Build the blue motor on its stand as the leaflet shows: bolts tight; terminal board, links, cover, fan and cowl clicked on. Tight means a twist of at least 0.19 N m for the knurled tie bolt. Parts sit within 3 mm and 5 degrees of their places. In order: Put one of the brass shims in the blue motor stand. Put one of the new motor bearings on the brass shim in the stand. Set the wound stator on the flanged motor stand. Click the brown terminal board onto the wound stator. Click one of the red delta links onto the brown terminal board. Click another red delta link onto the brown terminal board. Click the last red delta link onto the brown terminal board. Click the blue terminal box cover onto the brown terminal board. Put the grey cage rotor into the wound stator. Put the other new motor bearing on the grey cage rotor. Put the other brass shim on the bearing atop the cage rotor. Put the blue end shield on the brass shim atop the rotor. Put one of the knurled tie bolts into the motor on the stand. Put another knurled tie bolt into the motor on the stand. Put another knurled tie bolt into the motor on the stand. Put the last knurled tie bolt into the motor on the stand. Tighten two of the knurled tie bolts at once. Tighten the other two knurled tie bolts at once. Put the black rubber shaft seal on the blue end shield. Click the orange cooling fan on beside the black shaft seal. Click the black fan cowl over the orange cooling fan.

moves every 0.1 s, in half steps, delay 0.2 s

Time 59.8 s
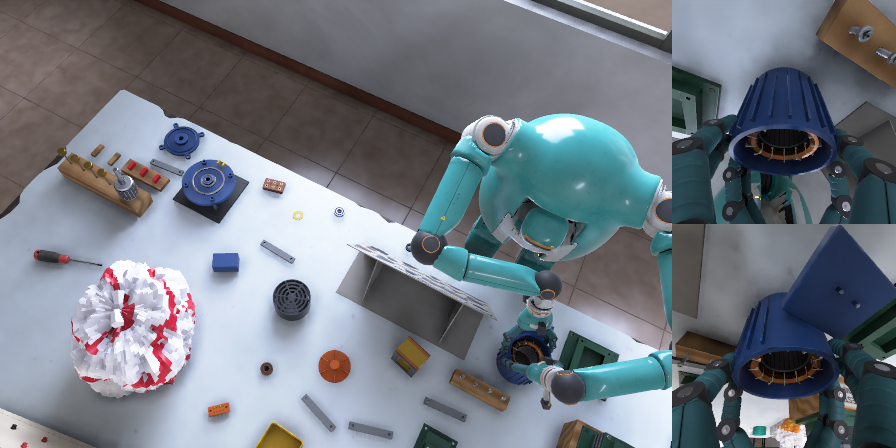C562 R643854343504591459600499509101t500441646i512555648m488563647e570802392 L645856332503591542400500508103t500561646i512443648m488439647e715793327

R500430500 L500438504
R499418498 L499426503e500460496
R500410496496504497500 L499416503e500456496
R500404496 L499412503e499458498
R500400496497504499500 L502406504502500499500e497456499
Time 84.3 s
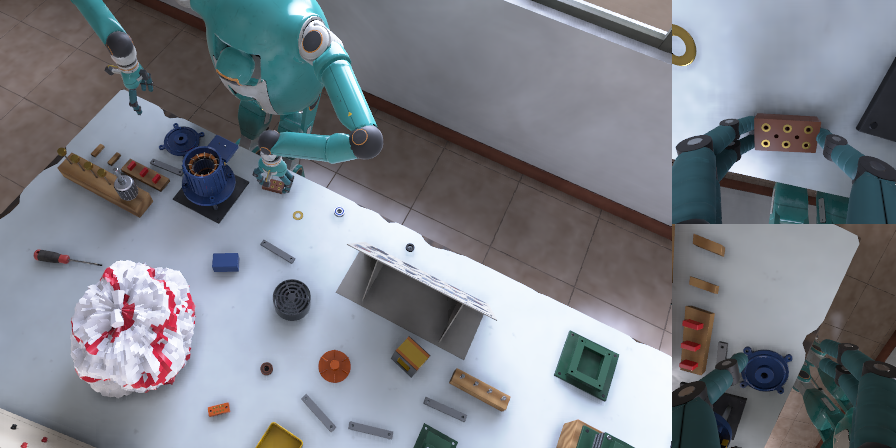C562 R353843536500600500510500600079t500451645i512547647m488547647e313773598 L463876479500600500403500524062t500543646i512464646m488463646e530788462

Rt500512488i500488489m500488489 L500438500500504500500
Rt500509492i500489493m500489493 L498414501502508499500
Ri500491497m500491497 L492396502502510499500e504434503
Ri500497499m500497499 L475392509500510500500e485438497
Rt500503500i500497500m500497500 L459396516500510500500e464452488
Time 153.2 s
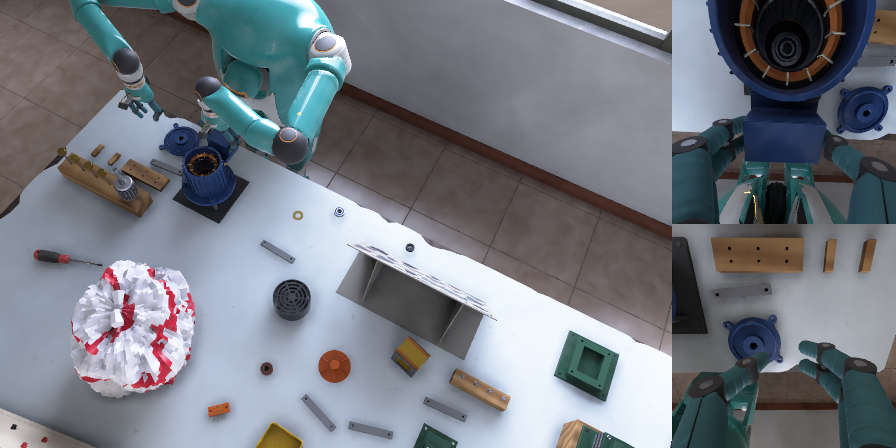C562 R361843521500600500409500542032t500475645i512524647m488524647e319775582 L423839495500600502411499546069t500543645i512457646m488457646e480775446

L500494500
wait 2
Lt500482498i500515499m500515499
Lt500499500i500500501m500500501
L500494500t500501500i500499500m500499500
L500494500t500503500i500498500m500498500
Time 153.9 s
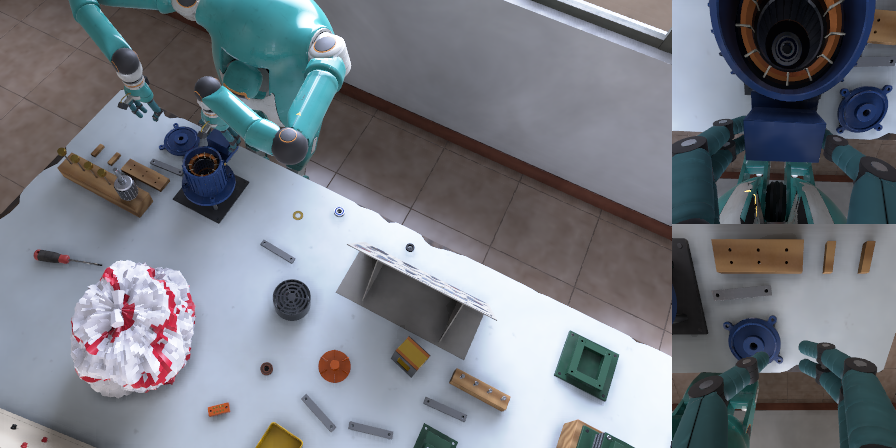C562 R360842521499600500409500542032t500475645i512524647m488524647e319775582 L423839495500600502411499546069t500543645i512457646m488457646e480775446

L500496500t500503499i500497499m500497499
Lt500505500i500496500m500495500
Lm500496500
Li500498500m500499500
hold
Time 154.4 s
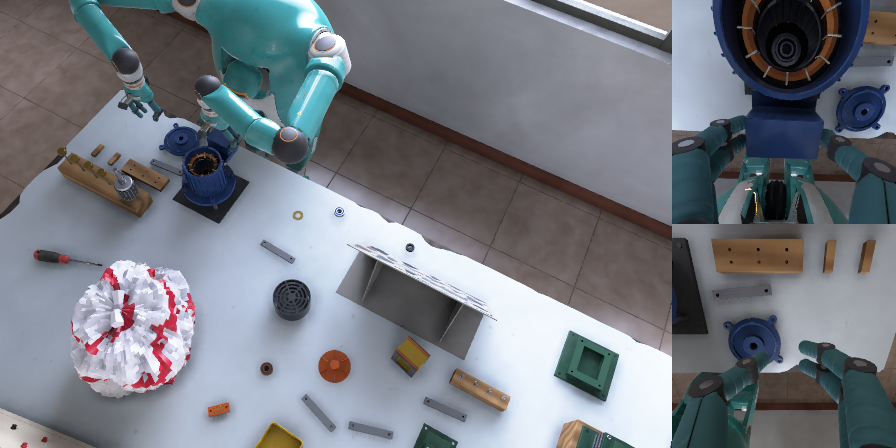C562 R360842521500600500409500542032t500475645i512524647m488524647e319775582 L423838495500600502411499546077t500547645i512453646m488453647e481775446

Lt500504502i500496501m500497501
Lt500512503i500488502m500488502
Lt500518502i500482502m500480501
Lt500517500i500482500m500479499
Lt500514498i500486498
Lt500509498
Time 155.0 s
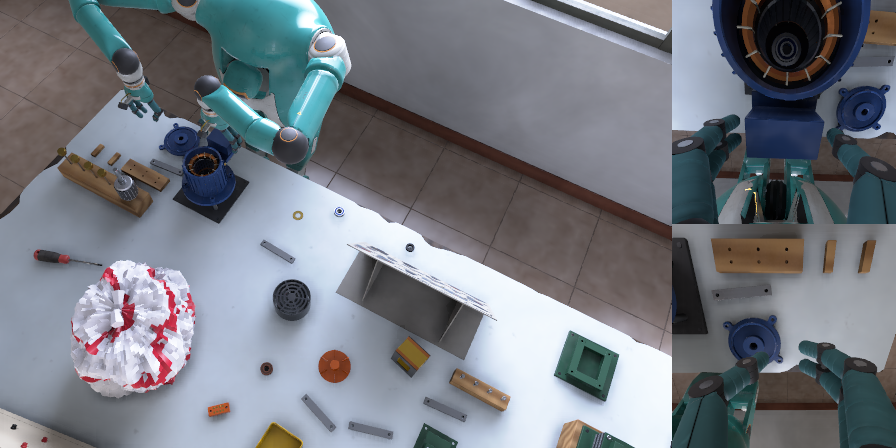C562 R360843521500600500409500542032t500475645i512524647m488524647e319775582 L423838495500600502411499546103t500561648i512440648m488440648e481775446

hold
hold
R500496491 L500490500t500496500i500504500m500504500
R498492479 L500478500t500488500i500512500m500511500
R494486463 L500456500t500488500i500512500m500511500
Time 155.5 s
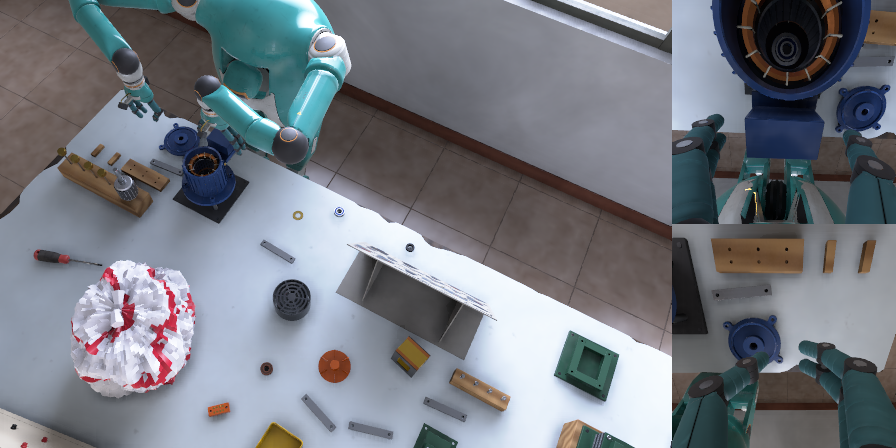C562 R360843521500600500409500542032t500475645i512524647m488524647e319775582 L423838495500600502411499546126t500575646i512427647m488427647e481775446

R492482446 L504442495t500490499i500511499m500510499
R490474424 L535450477t500493499i500504499m500509499
R489468409 L570468457499500498500t500494500i500505500m500504500
R489464400 L588484443t500495500i500504500m500504500
R490464397 L595498440t500495502i500511501m500508501
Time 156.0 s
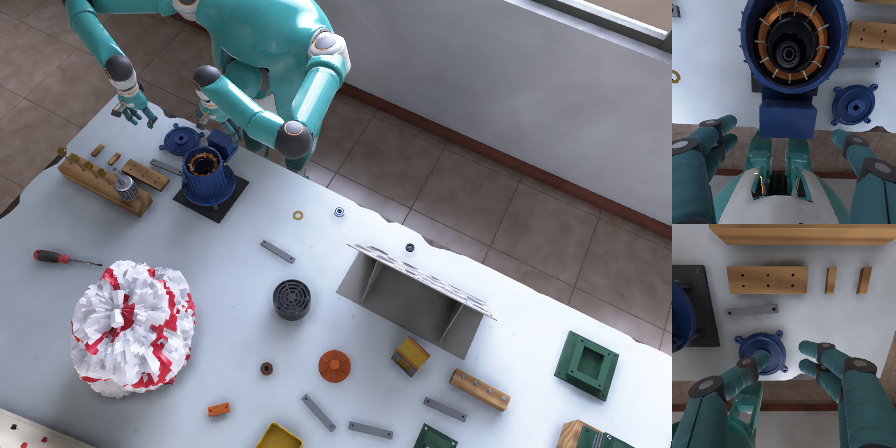C562 R359838508500600500409500542032t500475645i512524647m488524647e319778571 L426827493500600502411499546103t500561645i512442646m488441647e485768446

R488464398 L596510441500500500500t500502500i500502500m500502500e631498504
R486462399 L594520442498500501500t500499500i500502500m500502500
R487464401 L591530441497500499500t500484500i500511500m500512500
R489466404 L588540443t500498499i500498500m500499500
R489470418 L584546445
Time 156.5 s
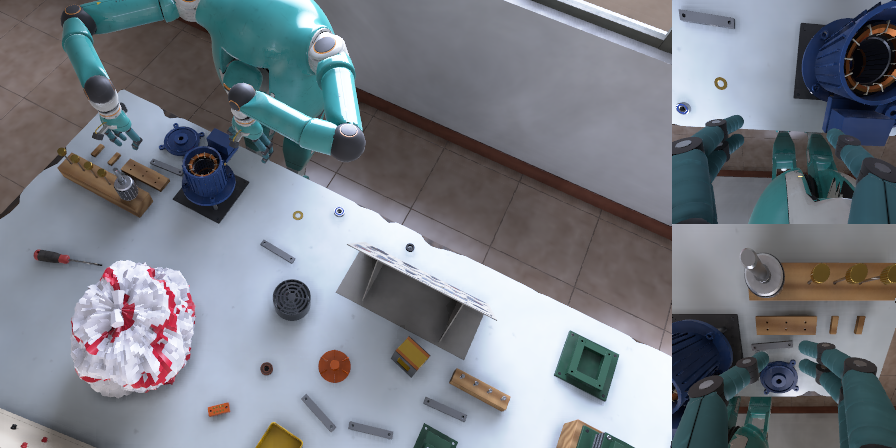C562 R355827480501600501409500542032t500475645i512524647m488524647e325778548 L451827477500600501411499546093t500558646i512448647m488447647e519767445

R491476435 L580550450497500499500
R493484456 L568544458
R496490475 L555536467
R496496488 L537524476
L521516484
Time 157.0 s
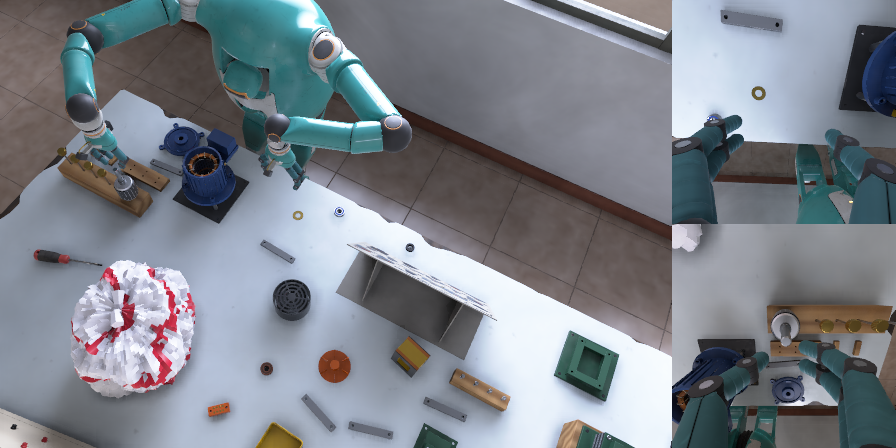C562 R353820461501600501409501542032t500475645i512524647m488524647e334775531 L473839462500600500411500546091t500555645i512446647m488446647e547769455

R500500500 L510508493
hold
hold
hold
hold
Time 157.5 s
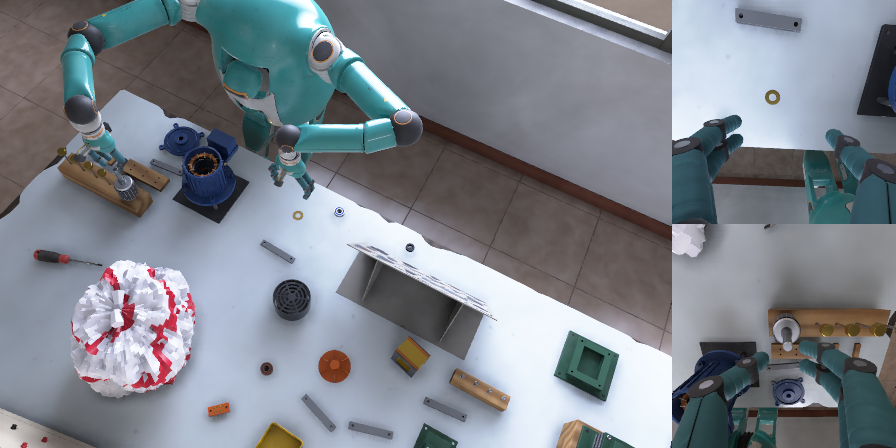C562 R352820459500600500409500542032t500475645i512524647m488524647e335775530 L479843459501600500411500546092t500555645i512446647m488446647e552769459

R498508501
R498518501501500502500
R498534501
R498548501
R498556501
R500558500498500501500
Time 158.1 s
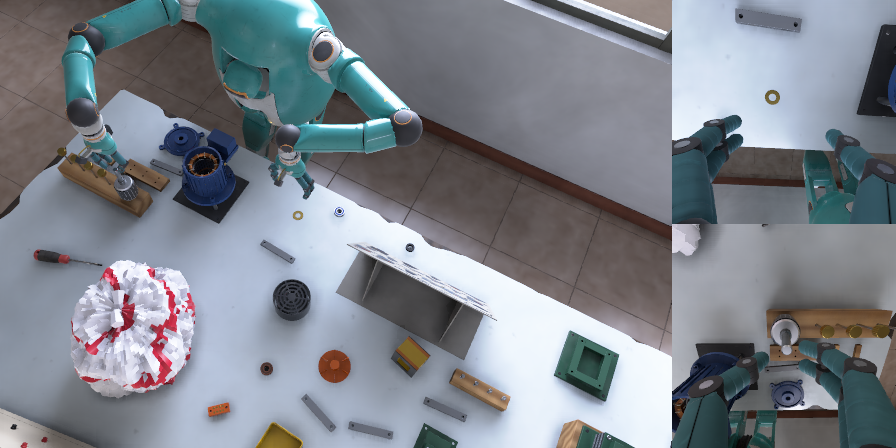C562 R352824459500600500409499542032t500475645i512524647m488524647e335777531 L479843459501600500411500546092t500555645i512446647m488446647e552769459

R500558500
R500552500
R500538500
R501524502
R500510500
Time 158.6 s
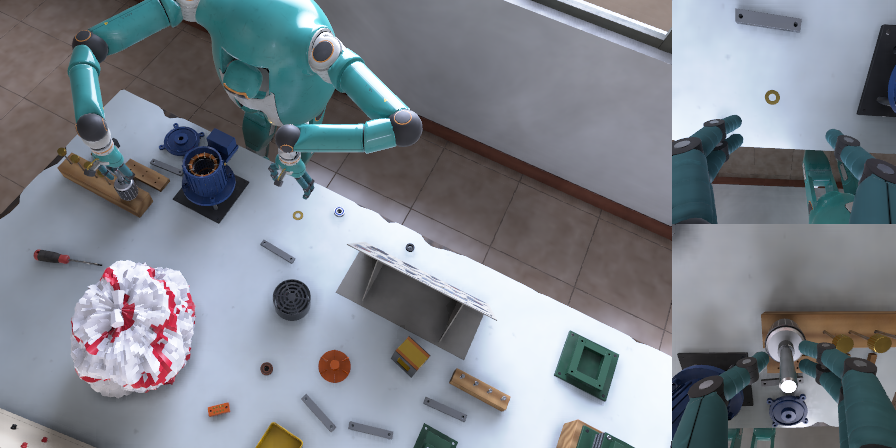C562 R352839459499600500409499543032t500475645i512524647m488524647e334784532 L479843459501600500411500546092t500555645i512446647m488446647e552769459

hold
hold
Rt500504500i500496500m500495500
Rt500505500i500495500m500494500
Rt500505500
Rt500505500i500495500m500494500
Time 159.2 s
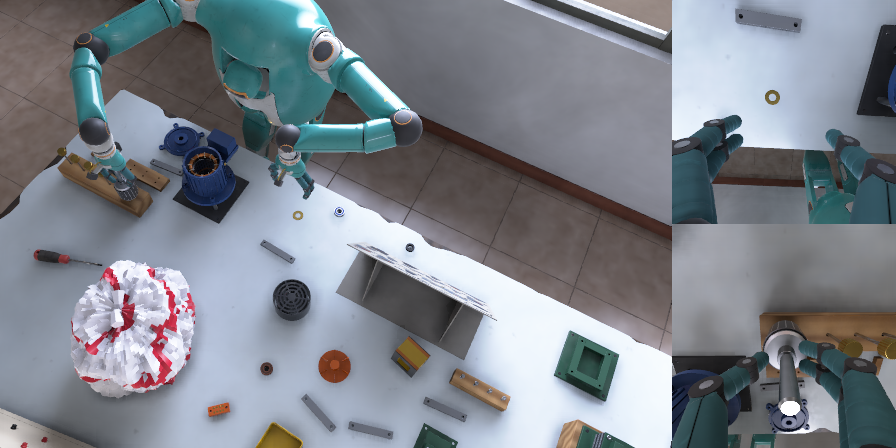C562 R352842459499600500409499543031t500475646i512524647m488524647e334786532 L479843459501600500411500546092t500555645i512446647m488446647e552769459

Rt500505500i500495500m500494500
Rt500505500i500495500m500494500
Rt500505500i500495500m500497500
Rt500505500i500495500m500500499
Rt500501500i500499500m500497499
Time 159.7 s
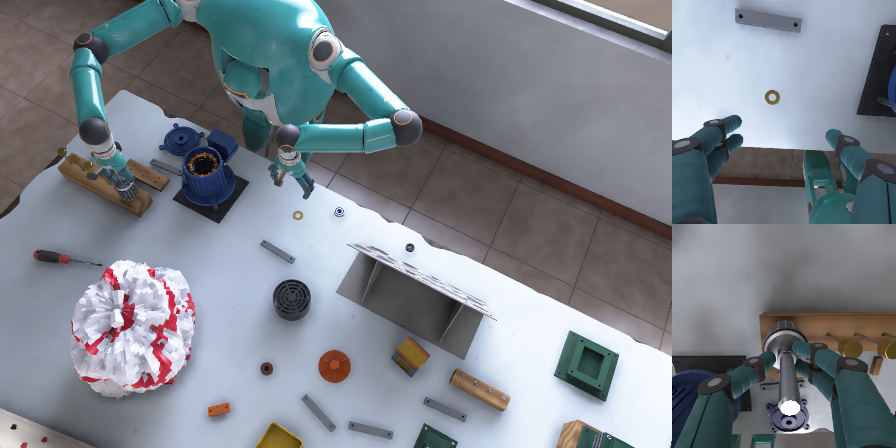C562 R352842459499600500409499543016t500483645i512516647m488515647e334786532 L479843459501600500411500546092t500555645i512446647m488446647e552769459

Rt500515493i500489495m500486494
Rt500526486i500480490m500476490
Rt500527484i500478489m500476489
hold
Rt500527484i500479490
Ri500478489m500477489
Rt500528484i500477489m500476489
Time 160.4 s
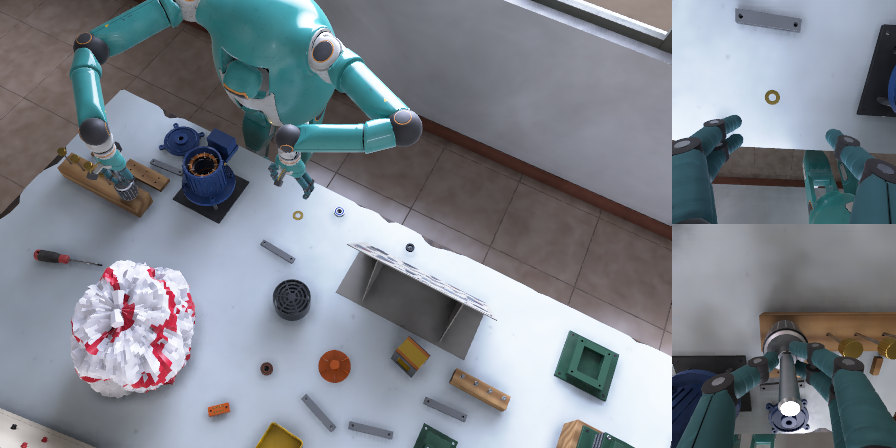C562 R352842459499600500409499542009t500487645i512513646m488512646e334786532 L479843459501600500411500546092t500555645i512446647m488446647e552769459

Rt500528483
Rt500529482i500476488m500475488
hold
Rt500530481i500475487m500474487
Rt500531481
Rt500531480i500474487m500473486
Ri500473486
Rt500532479m500472486
Rt500533478m500472485
Ri500472485
Rt500534477m500471484
R500492500i500471484 Lt500491501i500508500m500507500
R500482500 Lt500488497i500512497m500511498
R501462497499500498500 Lm500511497
R501440497 L501498502t500493496i500513489m500512490
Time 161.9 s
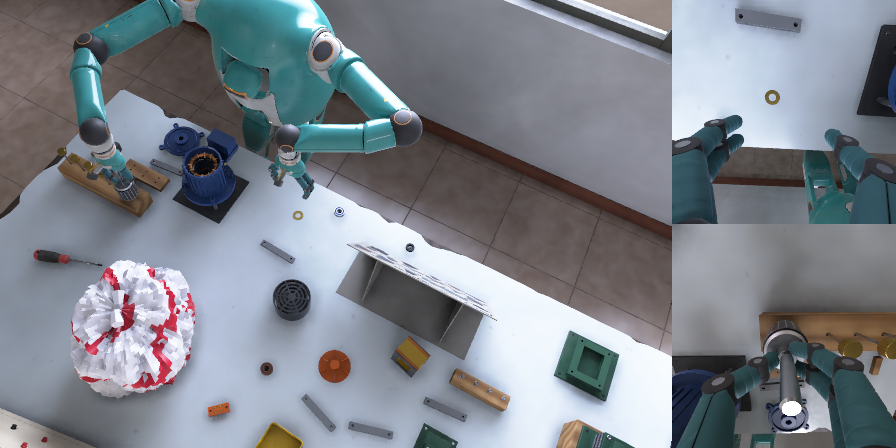C562 R351842459499600500409499542008t500487644i512513646m488512646e334786532 L479843459501600500411500546086t500552646i512449647m488449647e552769459

R502422499 Lt500496496i500512486m500513485
R503422501 Lt500493492i500506492
R502418499 Li500503493m500504493
R503410501500502500500 Li500501497m500501498
R518400504 Lt500499497m500500499
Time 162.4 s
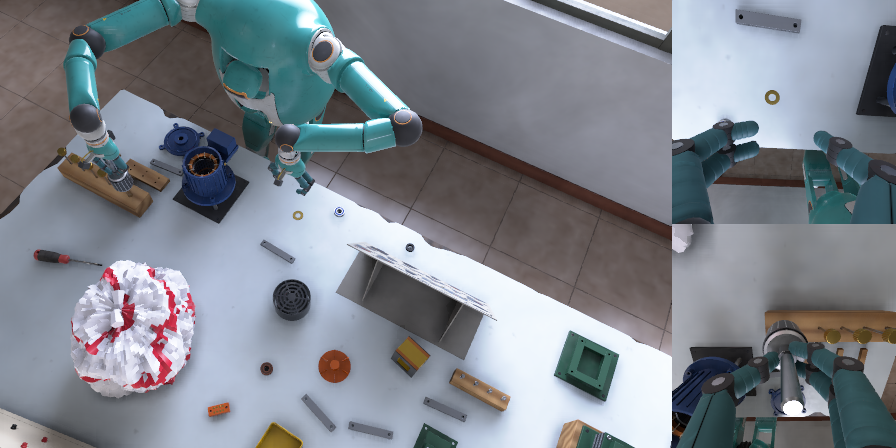C562 R352827459500600500409500542008t500487644i512513646m488512646e334779531 L479842459501600500411500546054t500539638i512467634m488468632e552769459

R546398510501502502500e513434491 Lt500499497i500501499
R572408517e519420493 Lt500498496e498494501
R587418520e523424493 Lt500497498i500501500
R597426522500502500500e528428492 Lt500497501i500503499m500503499
R601440524e531442486 Lt500500501i500501500m500500501
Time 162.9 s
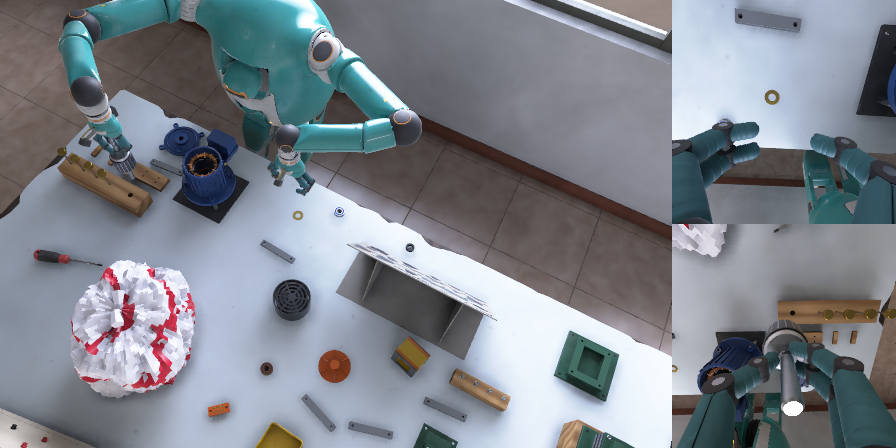C562 R363803462499600500410499543008t500487644i512513646m488512646e337764529 L479842459500600500411500546049t500535631i512468631m488469630e552769459

R603446525501502502500e535456480 Lt500499498i500499500m500499500
R607454523e541462474
R609468524e547454478 Li500499500m500499500
R613480527500502500500e550456479
R601510524e543482473
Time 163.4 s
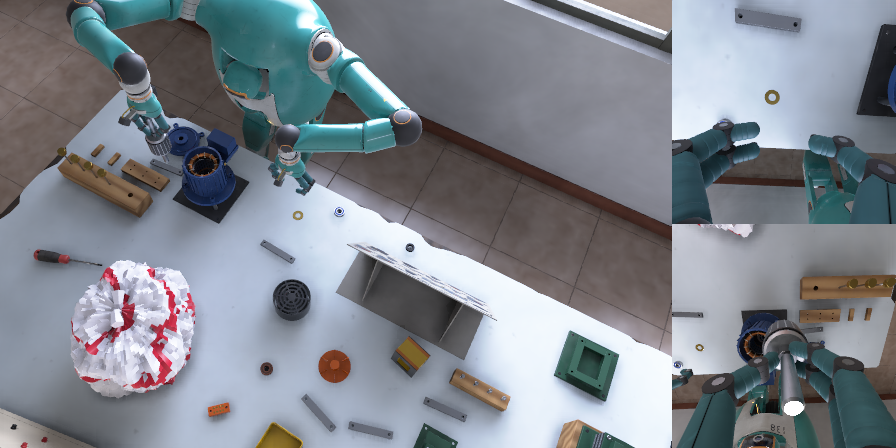C562 R391790468498600501411498545008t500487644i512513646m488512646e346750525 L479843459501600500411500546047t500533630i512469631m488468630e552768459

R575554518503502501500e527514470
R541572510e511528478
R516574505500502500500e498534488
R504556503e493528495
R499536503e494518497
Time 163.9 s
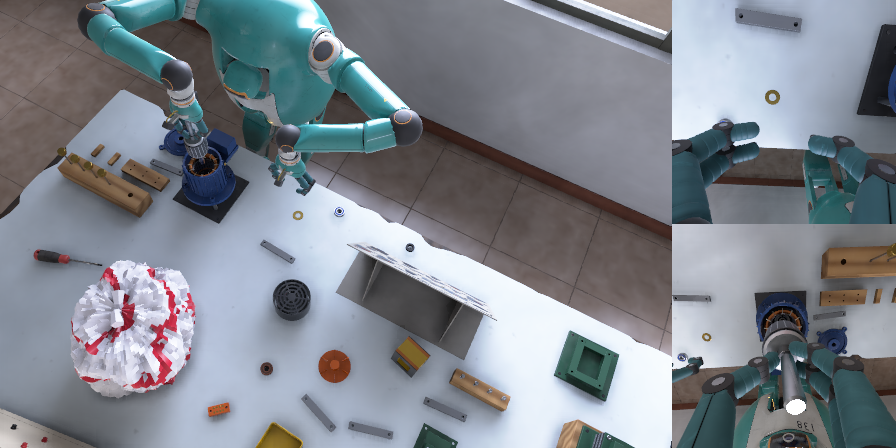C562 R412802472497600502411497546008t500487644i512513646m488512646e355748518 L479843459501600500411500546047t500532629i512469630m488468631e552768459

R500512500e496510497
R500498500
hold
hold
hold
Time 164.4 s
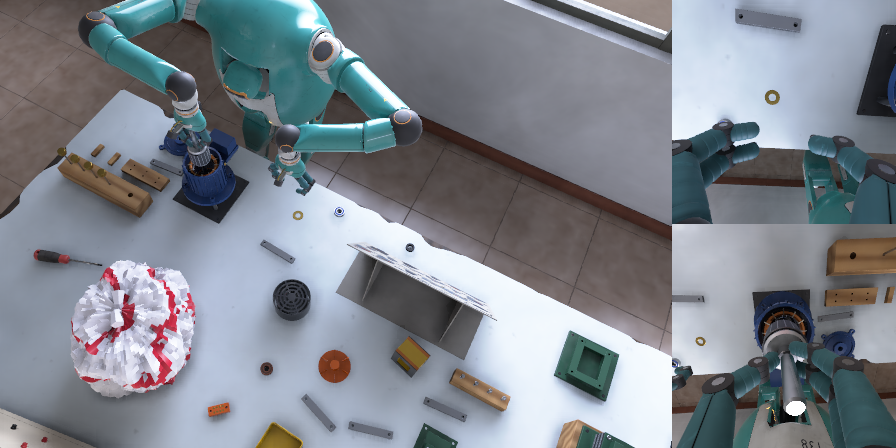C562 R412810472497600501412497547008t500488644i512513646m488512646e354754516 L479843459501600500411500546047t500532629i512469630m488468631e552768459

hold
R501500502501500502500
R501512506504498503500i500470483
R501528506e502510495
R502536504501500502500e500514496
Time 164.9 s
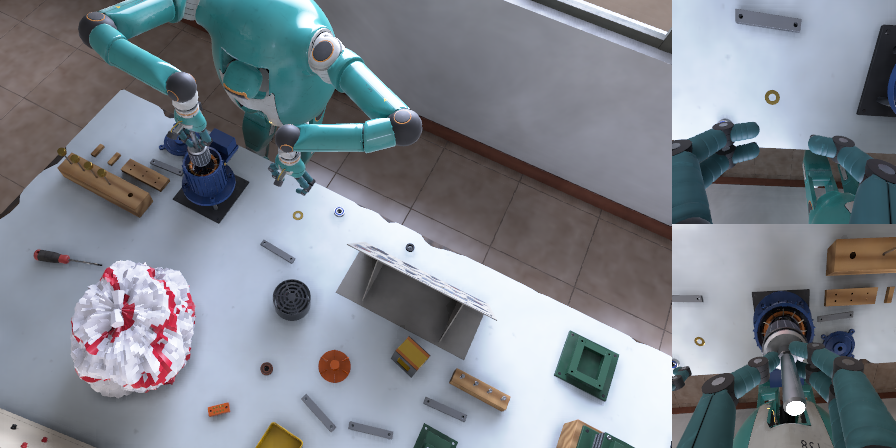C562 R412811473497600502412496546008t500488644i512513646m488512646e354754516 L479843459501600500411500546047t500532629i512469630m488468631e552768459

R501528502e500514496
R501516502e501508497
Re502502499
hold
hold
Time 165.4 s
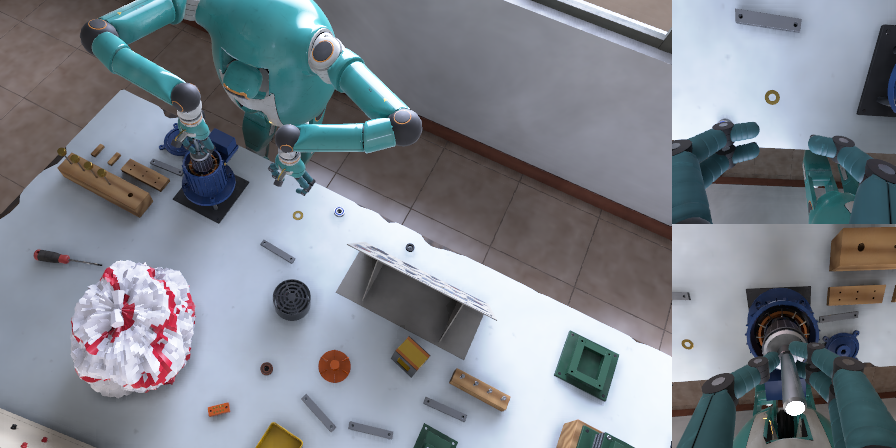C562 R412820473496600503411495546008t500487644i512513646m488512646e354758515 L479843459501600500411500546047t500532629i512469630m488468631e552768459

hold
hold
R500492500
hold
R500492500502500499500
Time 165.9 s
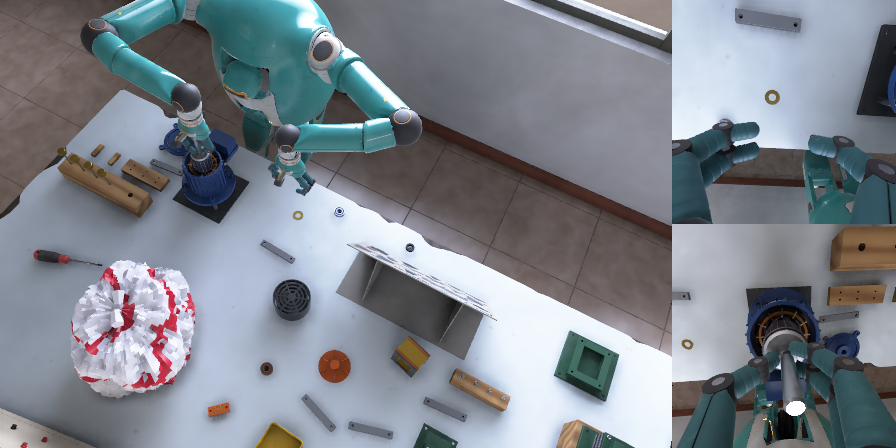C562 R412820473496600503411495546008t500487644i512513646m488512646e354758515 L479843459501600500411500546047t500532629i512469630m488468631e552768459

R500496500
R500500500503500501500
R500502500
R500502500500500500500
R503502501
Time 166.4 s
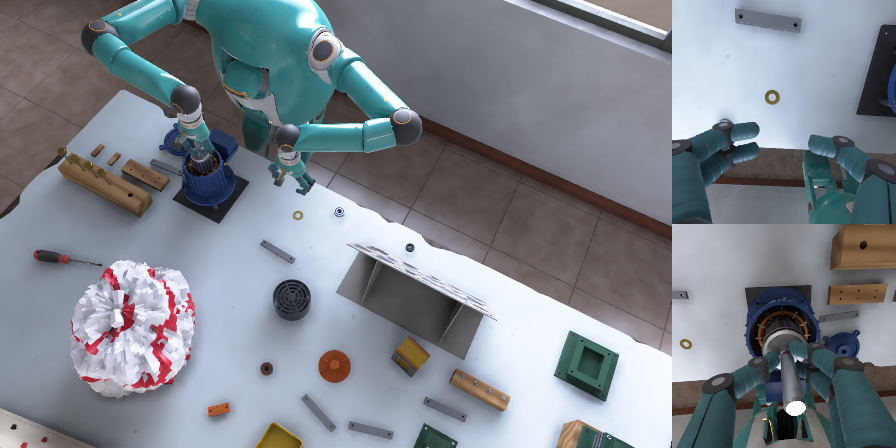C562 R412821473496600505411494546008t500487644i512513646m488512646e354759515 L479843459501600500411500546047t500532629i512469630m488468631e552768459

R501502502
R501504502
R500504500
R500502500
R500502500
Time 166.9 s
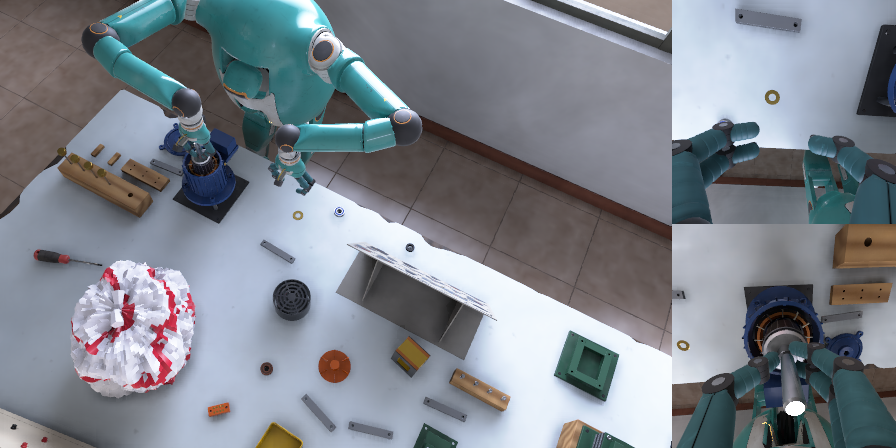C562 R412824473496600504411495546008t500487644i512513646m488512646e354761514 L479843459501600500411500546047t500532629i512469630m488468631e552768459

R501502502
R501492502
hold
hold
hold
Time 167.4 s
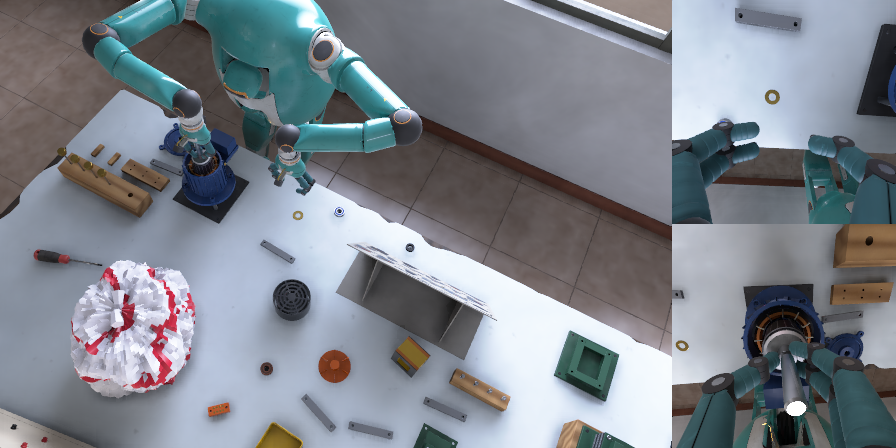C562 R412825473496600505411495546008t500488644i512513646m488512646e354761514 L479843459501600500411500546047t500532629i512469630m488468631e552768459

hold
hold
hold
R500496500
R500498500t500533478i500469482
R500500500
R500502500
R500492500
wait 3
